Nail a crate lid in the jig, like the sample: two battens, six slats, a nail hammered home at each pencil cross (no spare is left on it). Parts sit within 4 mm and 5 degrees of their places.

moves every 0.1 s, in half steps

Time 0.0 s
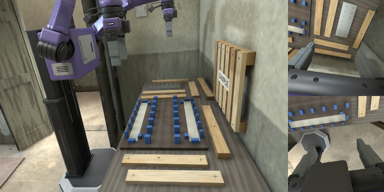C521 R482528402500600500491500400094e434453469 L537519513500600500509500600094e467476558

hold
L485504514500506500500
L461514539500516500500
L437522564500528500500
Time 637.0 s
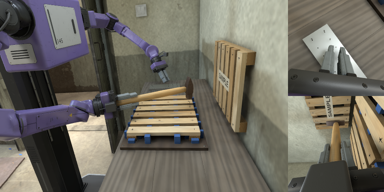C521 R491561414596493526510599491025e404536331 L532587523535582454421500439013e449492573

R467368492512500457500
R511578505495500518500
R547720513482500565500
R527610506491500530500e509524518
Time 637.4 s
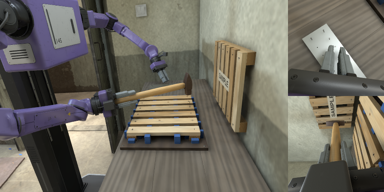C521 R492570415597501526502599488026e404536330 L531587523535582454421500439013e449491573

R483402493509500465500e489486485
R455320488516498445500
R467368492512500457500
R511582505495500521500
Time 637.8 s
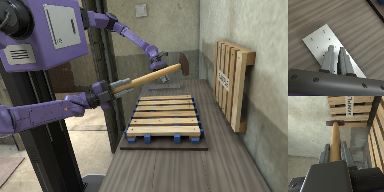C521 R487551414594480526523597494025e402533328 L531586523535581454421500439013e449492573

R546730514483500568500
R520614506490500532500e505520518
R470398491510498463500e484480482
R441318484514498447500
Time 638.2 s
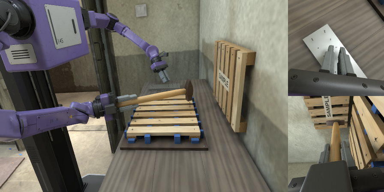C521 R490563414596493526509599491025e403537331 L532587523535582454421500439013e449492573

R462364489512500457500
R520576509495500518500
R566724523483500568500
R538616511491500535500e515528525
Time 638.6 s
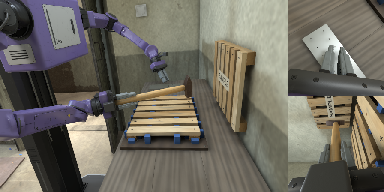C521 R492571415597502526501599488026e403536330 L531587523535582454421500439013e449492573

R476408493508500467500e486482485
R441330484513498449500e470458463
R452350485
hold
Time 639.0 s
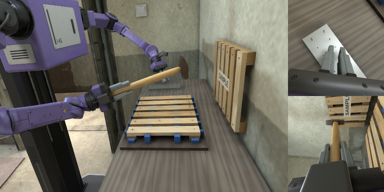C521 R486552413594480526522597494025e402534328 L531586523535582454421500439013e449491573

R494474498
hold
R502492501503500492500
hold
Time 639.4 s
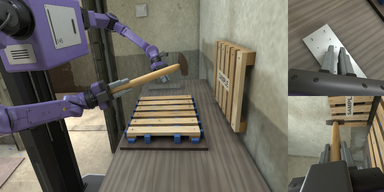C521 R486551413594479526523597495025e401532327 L531587523535582454421500439013e449492573

hold
R498496499500502493500
hold
hold
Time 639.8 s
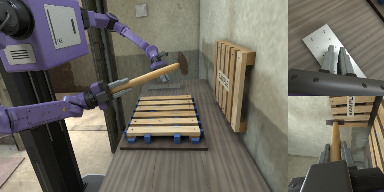C521 R486551413594478525524597494025e401533328 L531587523535582454421500439013e449492573

R499496502502500494500
hold
hold
hold
R498492503500498493500
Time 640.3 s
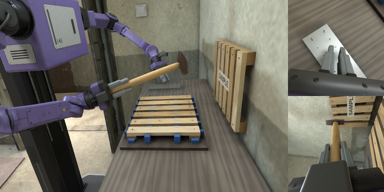C521 R486551413594478526524597495025e401533328 L531587523535582454421500439013e449492573

R503510507497498498500
R539636517486498539500
R566738523479500570500
R531614511491500530500e511526522
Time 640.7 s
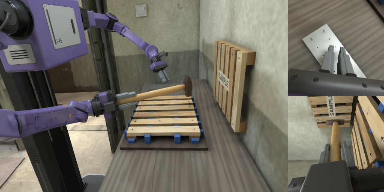C521 R492571416596501527503599487026e404536331 L531587523535582454421500439013e449492573

R470400491509500462500e484480482
R439320483514500444500e469456457
R460366487512500457500e480472472
R519576508496500519500
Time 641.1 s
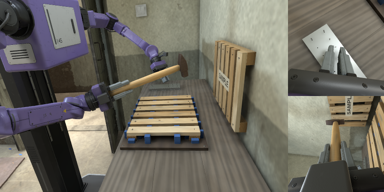C521 R486553414594479527524597493025e402534328 L531587523535582454421500439013e449491573

R564722520483500568500
R535610509491500530500
R472398491509500462500e485478480
R438318482516500445500e468456459
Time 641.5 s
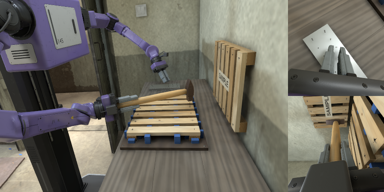C521 R490564415596493527511599489025e404537332 L532587523535582454421500439013e449492573

R457364488512500457500
R517576507495500518500
R565722522483500568500
R537608510493500532500e511526522
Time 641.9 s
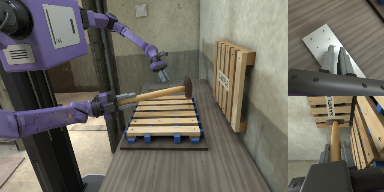C521 R492572416596501527502599487026e403537331 L531587523535582454421500439013e449491573

R472396491510500463500e484480482
R438318482514500444500
R457364488512500455500
R519576508496500517500
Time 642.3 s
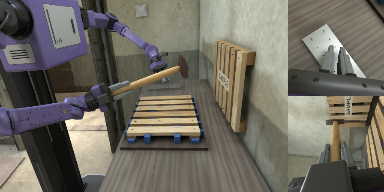C521 R486553414594479526524597492025e401534329 L531586523535582454421500439013e449491573

R566722521483500568500
R538614511492500533500e511526522
R476408493510500468500e485484483
R441330484513500449500
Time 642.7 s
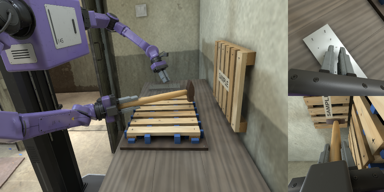C521 R491565415596491526512599489025e403538333 L532587523535582454421500439013e449491573

R451350486512500457500
hold
hold
hold
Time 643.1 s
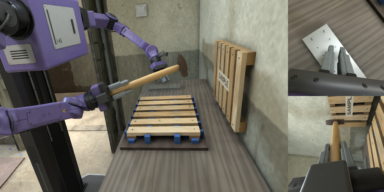C521 R486552414594479526523597493025e401534328 L531587523535582454421500439013e449492573

hold
hold
hold
hold
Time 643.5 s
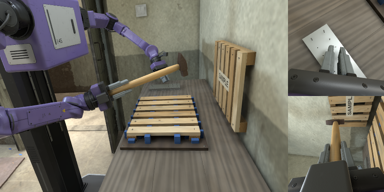C521 R486552414594479526524597493025e401534328 L531587523535582454421500439013e449492573

R499488502501500491500
R504508505498498496500
R541632518487498537500
R568736525480498571500
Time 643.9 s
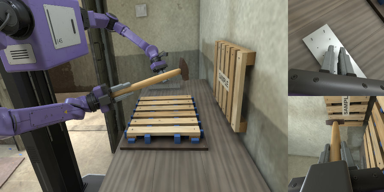C521 R489561415595488527516598489025e402534329 L531587523535582454421500439013e449492573

R533612513491500535500e510524521
R472398491508500471500e481476478
R439314483514500451500
R459358486511500459500
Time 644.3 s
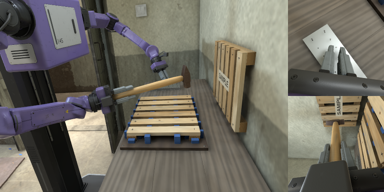C521 R487555415595485527518598490025e402535329 L531587523535582454421500439013e449491573

R520568506495500518500
R567716522484500566500
R537606510493500532500e511526522
R472398491510500463500e479480481
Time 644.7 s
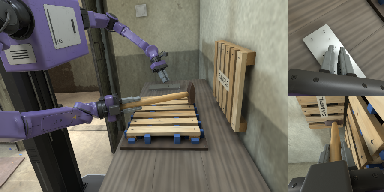C521 R493572416596501527503599487025e405539333 L531587523535582454421500439013e449492573

R433318481514500444500e463454458
R454364486512500455500
R519574508496500517500
R569722523483500568500
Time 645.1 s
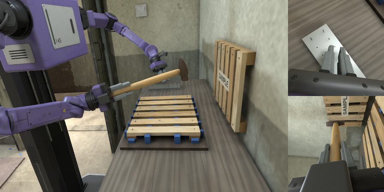C521 R488560415596490527513598489025e401534329 L531586523535581454421500439013e449491573

R538610511492500533500e513528523
R471398492510500463500e483480479
R434318479516500445500
R454364486513500456500
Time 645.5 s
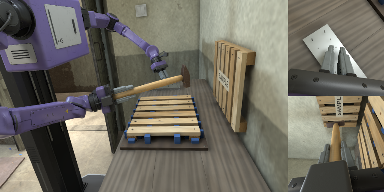C521 R488555414595485527518598490025e401535329 L531587523535582454421500439013e449491573

R519574508496500517500
R568720525483500568500
R537608513490500532500e511526522
R470396491510500463500e479478478
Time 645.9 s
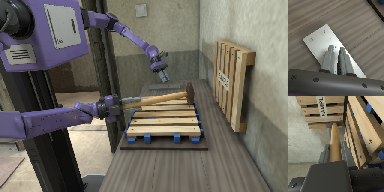C521 R493572417596501527503599486025e404539333 L532587523535582454421500439013e449491573

R434316479515500442500
R446338483
hold
hold
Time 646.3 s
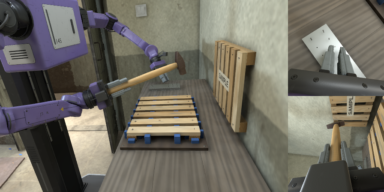C521 R485550414594479526524597492025e400533328 L531586523535582454421500439013e449491573

hold
hold
hold
hold
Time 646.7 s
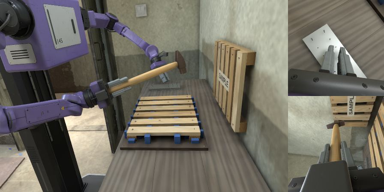C521 R485550414594479527524597492025e400533328 L531587523535582454421500439013e449491573

hold
R473524496507494507500
R442554492514488519500
R416578489517482531500
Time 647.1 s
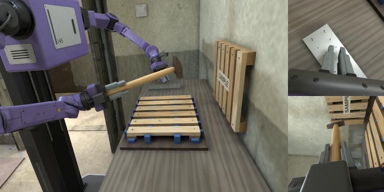C521 R481555413594485530517598496025e398531327 L531587523535582454421500439013e449491573

R408588486521482533500
R424600487517484528500
R445606492514490519500
R469588496
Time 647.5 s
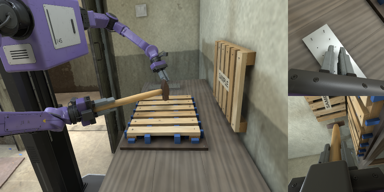C521 R469571411593498537500600505025e395526324 L531587523535582454421500439013e449491573

R486556500
hold
R497508501501500503510
R500502500502500501505
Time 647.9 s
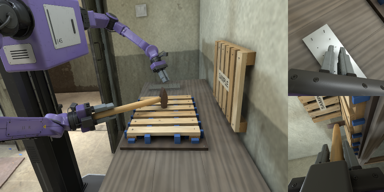C521 R468575411593500537498600506034e395529325 L531587523535582454421500439013e449491573

R500502500498500499500
R506502502489498495500
R513500506478498490500
R519498508470498487500
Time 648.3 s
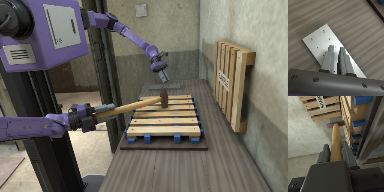C521 R469576412593500538501600499030e395529325 L531587523535582454421500439013e449491573

R519498511467500485500e503510507
Re498508506
R507500505485500494500
hold
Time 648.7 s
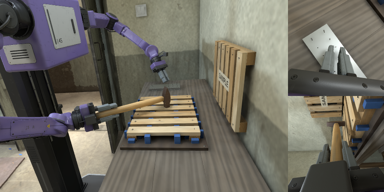C521 R471576413593499538506599486030e396530326 L531587523535582454421500439013e449491573

hold
hold
R502500501500500500470
hold
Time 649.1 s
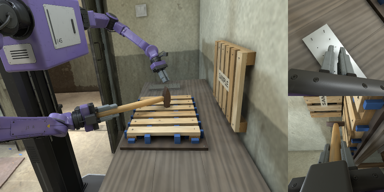C521 R471576413593500538506599485025e396530326 L531587523535582454421500439013e449491573

hold
R501498498501500498500
hold
hold
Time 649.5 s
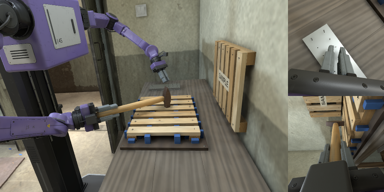C521 R471576413592501538505599485025e396530326 L531587523535582454421500439013e449491573

R500492500
R500462500
R500432500
R500432500
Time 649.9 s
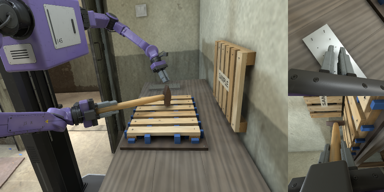C521 R471570413593503538503599485025e395528324 L531587523535582454421500439013e449491573

R499450502
hold
hold
hold
hold
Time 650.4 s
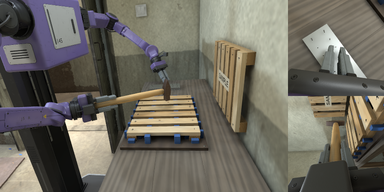C521 R471566413593502538504599485025e395525323 L531587523535582454421500439013e449491573

R529464500508506484500
R555430501514512473500
R579400501519518465500
R584396501519520462500
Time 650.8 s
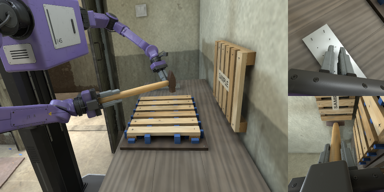C521 R478559413594492533512599489025e397528324 L531587523535582454421500439013e449491573

R562422501516514470500
R541478504506508487500e511530522
R559630513491502538500e519548540
R576740523482500572500e533564559
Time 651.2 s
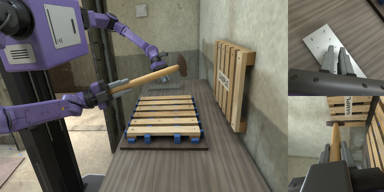C521 R487554414595485526517598492025e400533328 L531587523535582454421500439013e449491573

R534614511493500532500e512532528
R470400491510500463500e485480483
R435322482516498445500
R456366487512500457500
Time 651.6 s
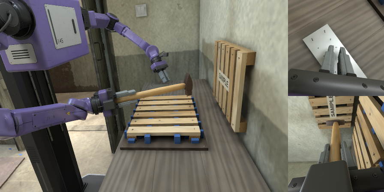C521 R489558414596490526512599491025e400534329 L532587523535582454421500439013e449491573

R519576508495500518500
R566722523483500568500
R537608513491500530500e512528525
R470398491509500465500e482478480
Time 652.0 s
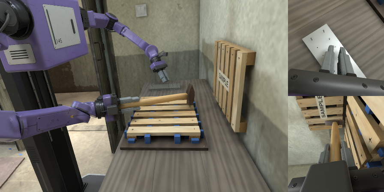C521 R494573415597503526500599488025e403539333 L531587523535582454421500439013e449491573

R433318481514498444500e466452457
R446340483
R471426492
R493474500
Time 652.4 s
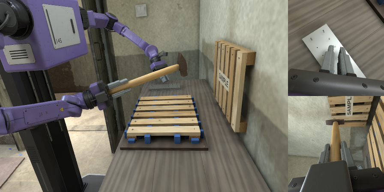C521 R485551413594480526522597494025e399533328 L531586523535581454421500439013e449491573

hold
R502494501503500492500
hold
hold
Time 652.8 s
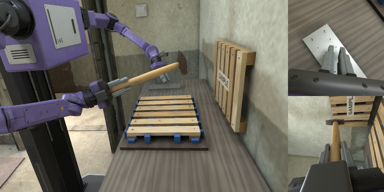C521 R485550413594479526523597494025e399533328 L531587523535582454421500439013e449491573

hold
R500496500502500494500
hold
hold
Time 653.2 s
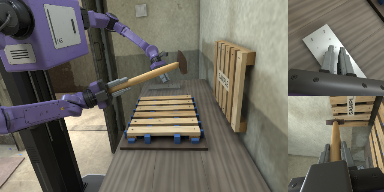C521 R485550413594479526524597495025e399533328 L531587523535582454421500439013e449491573

hold
R499498504497500493500
R508524510492500502500
R547650523482500541500
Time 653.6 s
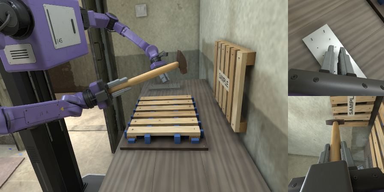C521 R486550413594479527524597493025e399533328 L531587523535582454421500439013e449491573

R575746529476500574500
R535614512490500532500e515530525
R469400489510498463500e483478479
R436320480517498444500
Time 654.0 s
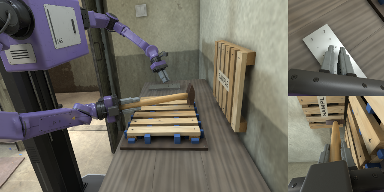C521 R492570416596500527504599486026e402538332 L531587523535582454421500439013e449492573

R456366487513500456500
R520576509495500518500
R568720525483500568500
R538608511493500532500e511526522
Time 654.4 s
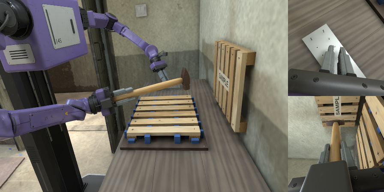C521 R490567415596497527506599487025e401537332 L531586523535582454421500439013e449492573

R471396490510500463500e480478479
R435318478514500444500
R454364486510500456500
R519576508495500518500
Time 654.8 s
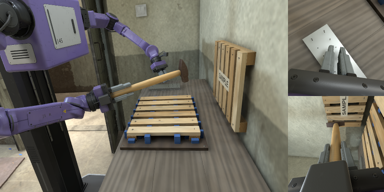C521 R486554414595482527521597491025e399534329 L531587523535582454421500439013e449491573

R568720525483500568500
R538608511493500532500e513526523
R472396491510500463500e485478480
R434316479517500444500e467454456
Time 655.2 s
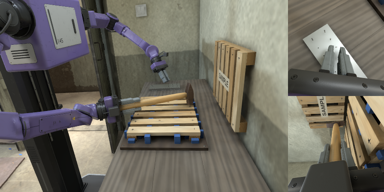C521 R492570416596500527504599486026e401538332 L532587523535582454421500439013e449491573

R446338483
R473424494509500470500
hold
hold
